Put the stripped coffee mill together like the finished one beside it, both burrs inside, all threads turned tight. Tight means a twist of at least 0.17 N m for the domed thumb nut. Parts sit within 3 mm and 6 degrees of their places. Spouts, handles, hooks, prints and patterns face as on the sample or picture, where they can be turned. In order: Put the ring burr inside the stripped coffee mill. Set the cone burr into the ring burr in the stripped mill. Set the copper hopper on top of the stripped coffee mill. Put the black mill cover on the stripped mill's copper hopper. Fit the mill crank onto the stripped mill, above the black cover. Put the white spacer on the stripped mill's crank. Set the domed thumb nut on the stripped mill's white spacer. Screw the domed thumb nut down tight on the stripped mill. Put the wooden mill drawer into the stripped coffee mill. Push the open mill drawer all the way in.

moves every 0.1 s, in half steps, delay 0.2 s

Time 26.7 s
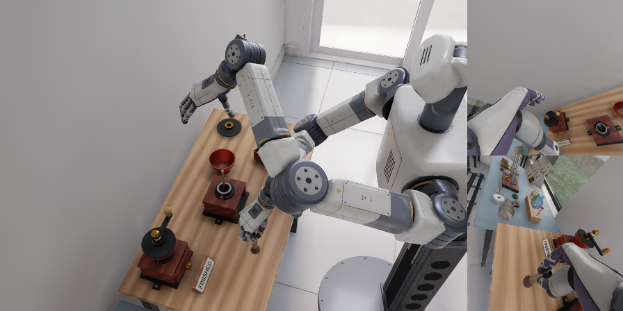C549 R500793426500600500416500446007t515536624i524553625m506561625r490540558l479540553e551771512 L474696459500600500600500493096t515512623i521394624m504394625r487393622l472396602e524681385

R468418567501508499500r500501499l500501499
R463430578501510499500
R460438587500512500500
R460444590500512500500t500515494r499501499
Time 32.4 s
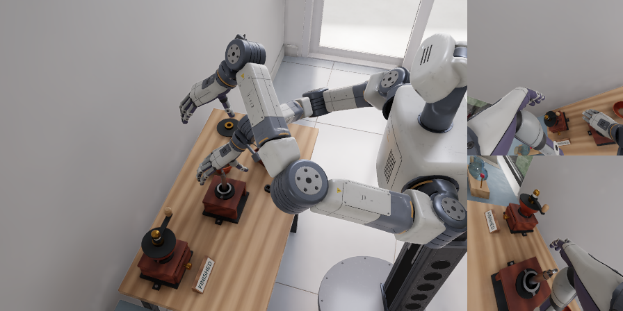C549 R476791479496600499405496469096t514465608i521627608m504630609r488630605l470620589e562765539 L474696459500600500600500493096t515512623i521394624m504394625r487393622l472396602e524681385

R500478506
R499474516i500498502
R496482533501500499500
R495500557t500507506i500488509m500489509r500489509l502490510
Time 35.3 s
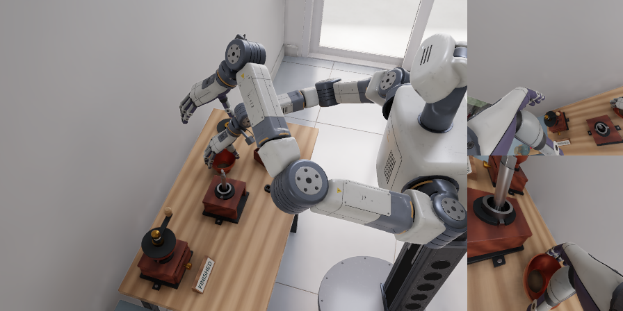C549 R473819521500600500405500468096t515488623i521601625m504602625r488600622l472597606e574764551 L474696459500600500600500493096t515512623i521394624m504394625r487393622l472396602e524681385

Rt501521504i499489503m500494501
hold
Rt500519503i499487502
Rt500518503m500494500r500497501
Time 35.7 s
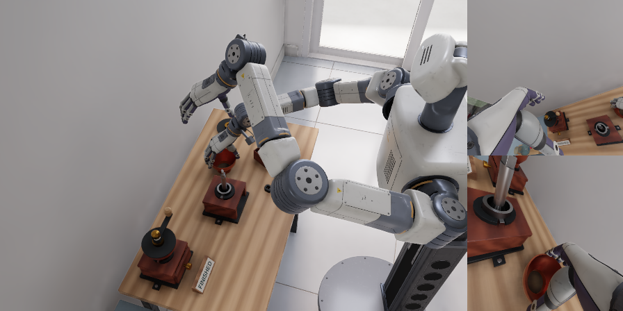C549 R473819521500600500405500468096t515489623i521603625m504601626r487598621l472597606e574764551 L474696459500600500600500493096t515512623i521394624m504394625r487393622l472396602e524681385

hold
Rt499517503i499490502
R500492500
R500478500
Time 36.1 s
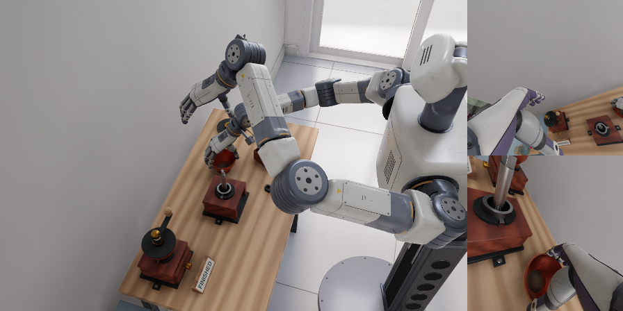C549 R473819521500600500405500468096t515489623i521601625m504601626r487599622l472597606e574764551 L474696459500600500600500493096t515512623i521394624m504394625r487393622l472396602e524681385

R499450496
R500422489t499518503r501498500
R501402476500498500500
R504398462500496500500
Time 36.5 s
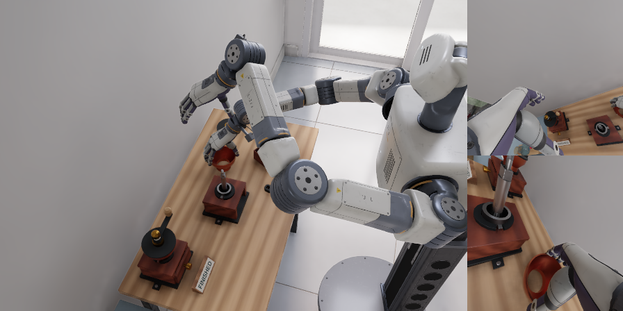C549 R473812520500600500405500468096t515489623i521601625m504601626r487598622l472597606e574763552 L474696459500600500600500493096t515512623i521394624m504394625r487393622l472396602e524681385

R504402450500494500500
R504408442500494500500
R503412436500494500500
R506412433500494500500
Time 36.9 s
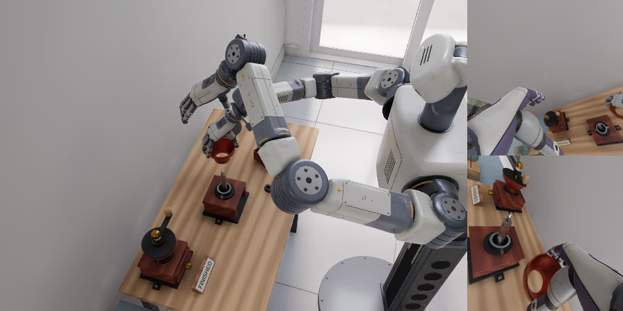C549 R474792512500600500406500466096t515489623i521601625m504601626r487599622l472597606e571758554 L474696459500600500600500493096t515512623i521394624m504394625r487393622l472396602e524681385

R506412433499494499500
R505410432499494499500
R503412433500494500500
R505416432500494500500
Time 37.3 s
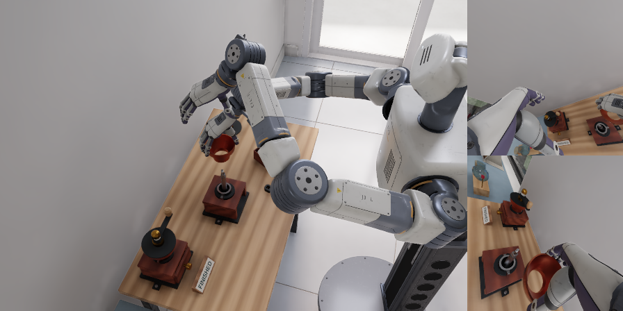C549 R475771496500600500408500461096t515489623i521601625m504601626r487599622l472597606e560752549 L474696459500600500600500493096t515512623i521394624m504394625r487393622l472396602e524681385

R505434435500494500500t498518503
R505458441
R504496453500496500500
R502532466
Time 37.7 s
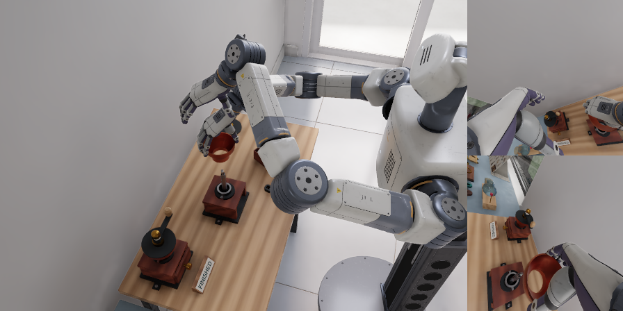C549 R476757483500600500409500458096t514489623i521601625m504601625r487599622l472597606e551748543 L474696459500600500600500493096t515512623i521394624m504394625r487393622l472396602e524681385

R501568479
R501592490
R500602497e531538505
R500600500
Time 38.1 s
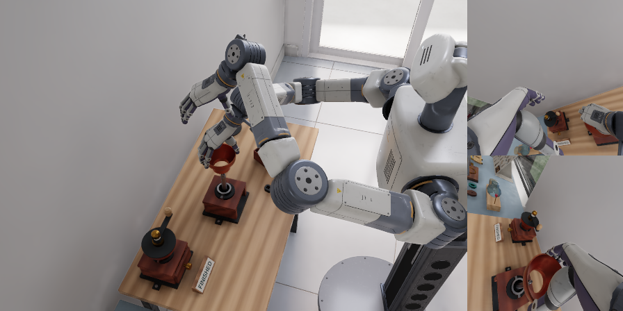C549 R476770478500600500410500457096t514489623i521601625m504601625r487599622l472597606e553754540 L474696459500600500600500493096t515512623i521394624m504394625r487393622l472396602e524681385

R501584501
R501560501
R500536500
hold
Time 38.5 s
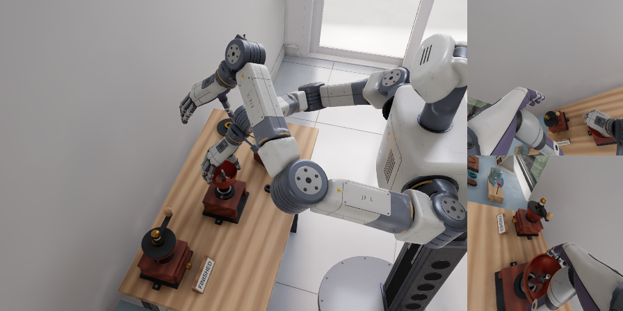C549 R476788478500600500410500457096t514489623i521601625m504601625r487599622l472597606e558760541 L474696459500600500600500493096t515512623i521394624m504394625r487393622l472396602e524681385

hold
hold
hold
hold
Rt500518503i499491502r502497501
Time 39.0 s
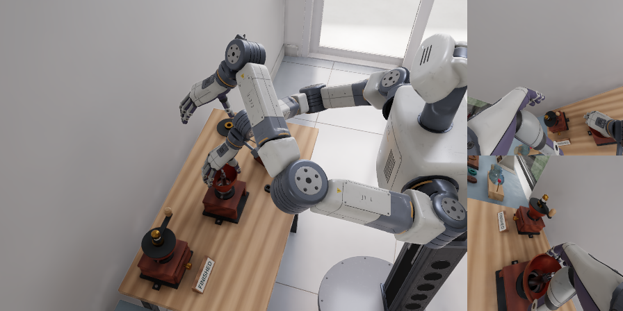C549 R476789478500600500410500457096t514489623i521601625m504601625r487599622l472597606e559761540 L474696459500600500600500493096t515512623i521394624m504394625r487393622l472396602e524681385

hold
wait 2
R501504499t501518503r501498500
R501508499501500499500
R503512497
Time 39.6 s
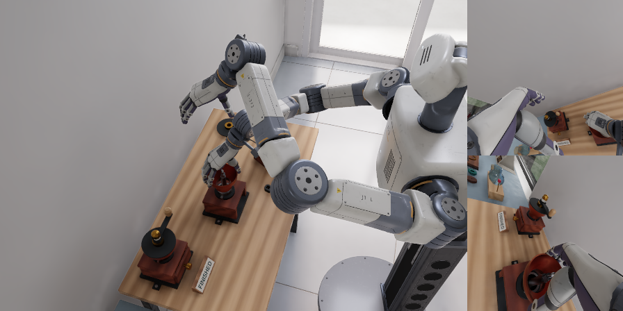C549 R476789478500600500410500457096t514489623i521601625m504601625r488599622l472597606e559761540 L474696459500600500600500493096t515512623i521394624m504394625r487393622l472396602e524681385

R501510499503500500500
R501510499
R500510500
R500510500
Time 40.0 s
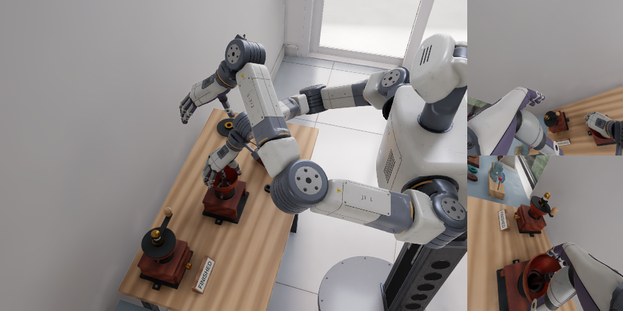C549 R476792477501600501410501457096t515490623i521601625m504601625r488599622l472597606e559762540 L474696459500600500600500493096t515512623i521394624m504394625r487393622l472396602e524681385

R500510500
R501510499
R503512500
R501510501t499517503
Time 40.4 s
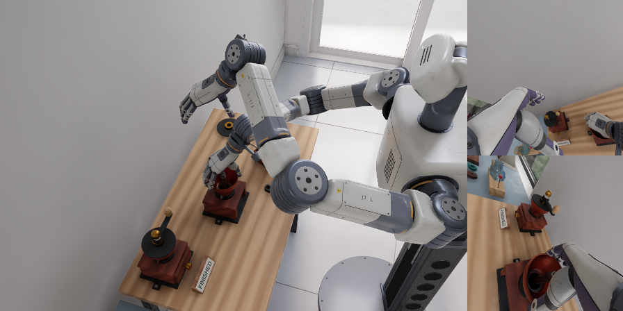C549 R476794477500600502410501457096t515490623i521601625m504601625r488599622l472597606e560763540 L474696459500600500600500493096t515512623i521394624m504394625r487393622l472396602e524681385

R500508500
hold
hold
hold
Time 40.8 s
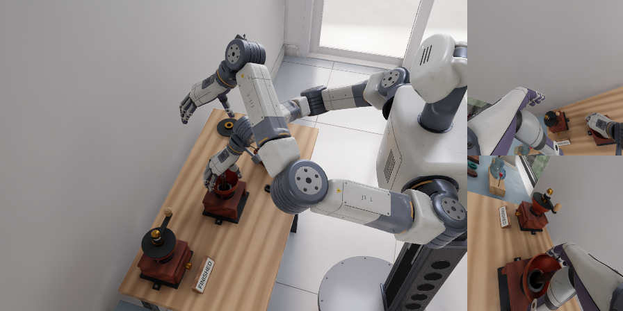C549 R476796477500600502410501457096t515489623i521601625m504601625r488599622l472597606e560763540 L474696459500600500600500493096t515512623i521394624m504394625r487393622l472396602e524681385

hold
hold
R500500500
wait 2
R500502500t499509502i499496501m501496500r500499500
Rt501500500i500499500m500500501r500500501
Rt500498500i500502500m500502500r500502500l500502499
Rt500497499i500504499m500504500r500504500l500503499
Rt500494498i500507497m500508497r500509498l500509495
Rt500496498i500506497m500506498l501509495
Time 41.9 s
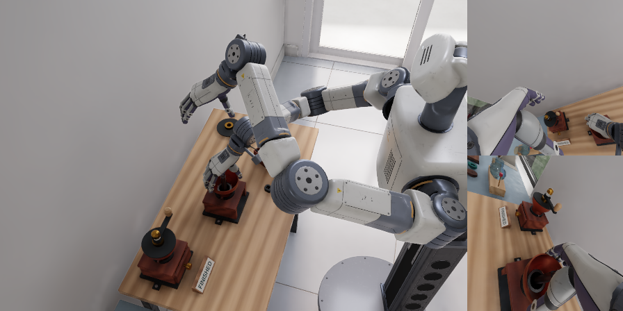C549 R476796477500600502410501457096t515486622i521604625m504603626r488601622l472598605e560763539 L474696459500600500600500493096t515512623i521394624m504394625r487393622l472396602e524681385

Rt500499499i500506497m500503499l501504497
Rt500502500i500506496l500504497
R500492500t500498498i500509494m500504497r500505497l500504497
R500480500t502497499i500507496m500504498
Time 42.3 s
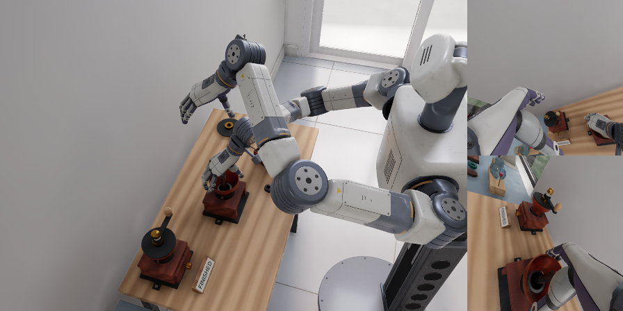C549 R476797477500600502410501457096t515483621i521607624m504609624r488609620l473605602e560763539 L474696459500600500600500493096t515512623i521394624m504394625r487393622l472396602e524681385

R500460500t502497499i500502498m500504498l499504497
R500442500
R500430500
R500424500t498500499
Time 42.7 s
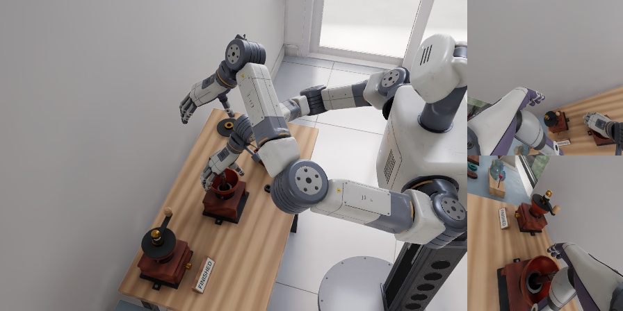C549 R477791477500600502410501457096t517480620i521614620m504613622r488613617l473606601e558761540 L474696459500600500600500493096t515512623i521394624m504394625r487393622l472396602e524681385

R500436500
R500450500
R500472500
R500488500
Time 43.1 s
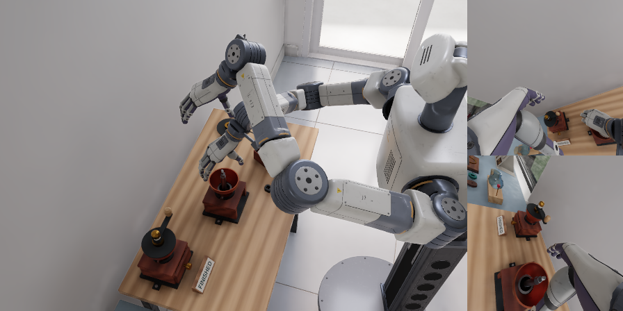C549 R476778477500600502410501457096t516481619i521613620m504614621r488614617l473606601e555757540 L474696459500600500600500493096t515512623i521394624m504394625r487393622l472396602e524681385

hold
R500500500
hold
Rl500501499
Rt500502502i501498502m501499501r500491502
Rt500504503i502495503m501496502r500465501l501482506
Rt500507504i502493504m502494503r501435478l504449497
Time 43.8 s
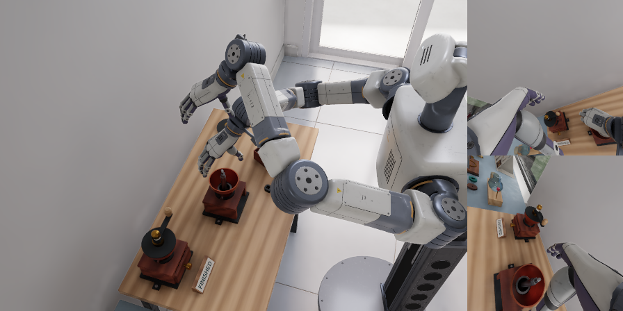C549 R477774477500600502410501457096t515481619i521613620m504614621r488614617l473606601e554755540 L474696459500600500600500493096t515512623i521394624m504394625r487393622l472396602e524681385

Ri502494503m502494503r502440454l506437471
Ri501497501r502466454l503459455
Rr501492475l502486465
Rl500499483
